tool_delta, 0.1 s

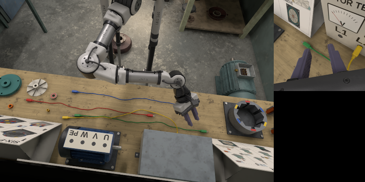R 293 741 238, 47 67 -57, -78 0 -63, 34. Camera 854, 4 89 46, 100 -4 0

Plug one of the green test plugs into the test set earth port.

R504490503514499489500
